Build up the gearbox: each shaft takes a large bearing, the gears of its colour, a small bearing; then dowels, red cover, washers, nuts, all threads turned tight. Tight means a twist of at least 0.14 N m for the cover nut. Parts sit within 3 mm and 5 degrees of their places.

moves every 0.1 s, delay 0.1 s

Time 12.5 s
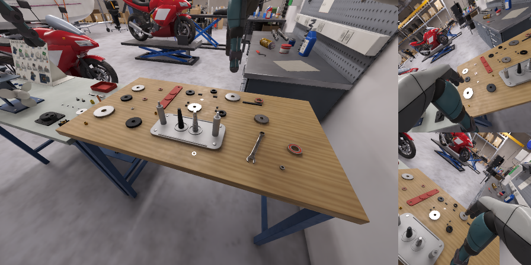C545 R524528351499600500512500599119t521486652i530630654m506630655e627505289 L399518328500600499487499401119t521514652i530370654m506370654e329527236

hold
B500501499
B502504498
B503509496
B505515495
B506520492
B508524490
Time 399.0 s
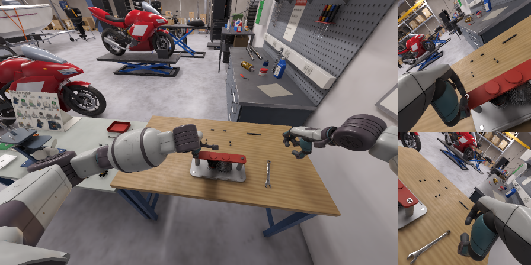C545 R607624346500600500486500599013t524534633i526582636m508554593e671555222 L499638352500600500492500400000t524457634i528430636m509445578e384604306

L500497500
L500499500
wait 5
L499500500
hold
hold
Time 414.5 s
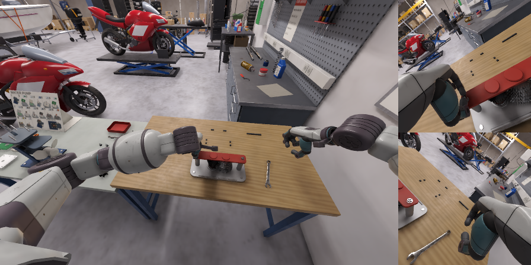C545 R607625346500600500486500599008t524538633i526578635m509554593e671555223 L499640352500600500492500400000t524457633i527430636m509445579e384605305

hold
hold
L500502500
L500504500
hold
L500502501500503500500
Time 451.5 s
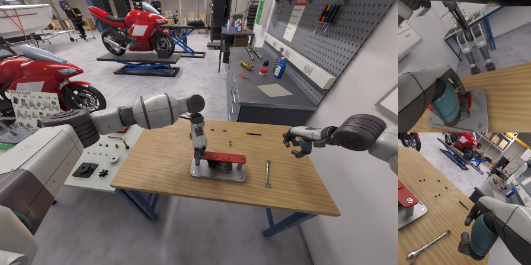C545 R607624346500600500486500599008t524538633i526578635m509554593e672555222 L500641351500600500469500595003t523459634i528428636m509444579e398576329

Lt501501499m500502509
Li499498500m500500508
L500500500500496500500t500499500m500500506
L500501501500478500500
L500501501500458500500e464502480
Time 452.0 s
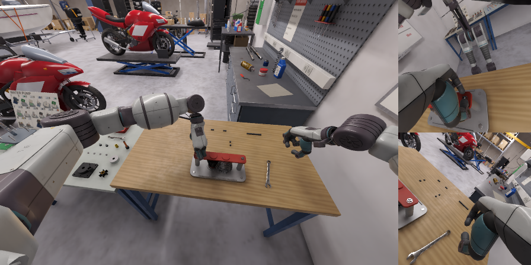C545 R607624346500600500486500599008t524538633i526578635m509554593e671555222 L500641351499600500465500594006t524461633i526423636m509446591e398576329

L498500501500446500500m499499501
L498499501501444499500
L499499501501447498500e455496470
L500500501501451497500
L500499501501455497500
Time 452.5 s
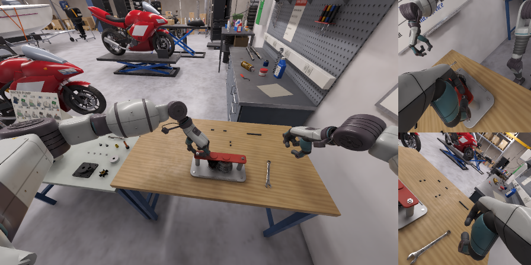C545 R607624346500600500486500599008t524538633i526578635m509554593e672555223 L500642352497600500406498533006t524461633i526423636m508445593e379576318

L499500500501459498500
L499499500501461498500e481505482
L499500500501462498500
L499501499501462499500
L500499500501462500500
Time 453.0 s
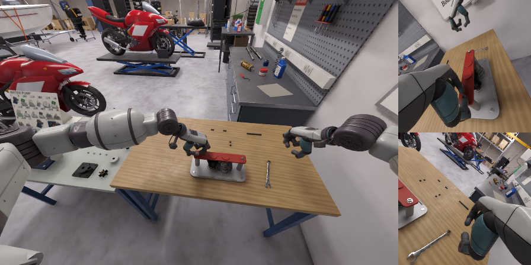C545 R607624345500600500486500599008t524538633i526578635m509554593e672555222 L499642352499600499407499464006t524461633i526423636m508445593e368577308

L500500499501460500500
L500501499501457500500
L499500499502453500500
L499500500502448500500e531532510
L500500499502445501500
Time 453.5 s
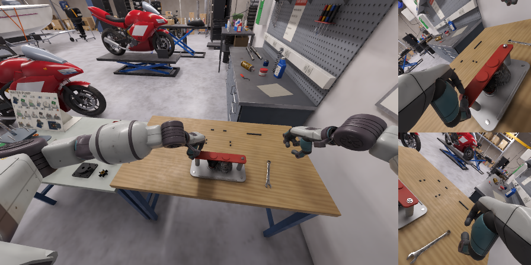C545 R607624345500600500486500599008t524538633i526578635m509554593e672555222 L498641352500600499455499411006t524461633i526423636m508445593e371587306

L501500499501443501500e555537520
L501501498501448502500
L501500498501466502500
hold
hold
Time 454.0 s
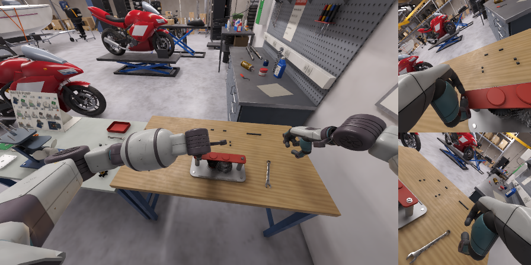C545 R607624346500600500486500599008t524538633i526578635m509554593e671555222 L498641352501600500530499405006t524461633i526423636m508445593e391603312

hold
Li500501500
L500501500500500501500t500496500i501504500
Lt500495500i501505500
L500500500i501506500
